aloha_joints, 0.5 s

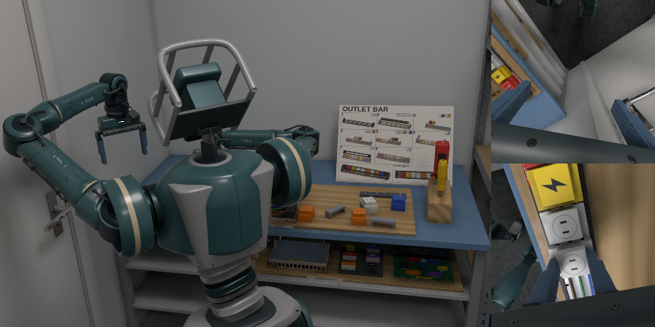R joints 81 47 -81 104 -95 94 9, 456 -208 77, 0 0 -100, 73 -68 0, 37. L joints 128 30 -97 96 -56 98 -113, 404 103 315, 0 0 -100, 0 100 0, 110. Torso joints 385. Base. Camera -1005 458 836, 82 -44 -38, -49 -87 -6
[2.233, 0.527, -1.700, 1.682, -0.980, 1.715, -1.980, 1.00, 1.412, 0.828, -1.414, 1.814, -1.664, 1.637, 0.150, 0.33, 0.385, 0.000, 0.000, 0.000]

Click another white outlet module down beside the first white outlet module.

[2.232, 0.526, -1.701, 1.679, -0.981, 1.715, -1.982, 1.00, 1.387, 0.829, -1.426, 1.809, -1.686, 1.611, 0.146, 0.00, 0.385, 0.000, 0.000, 0.000]
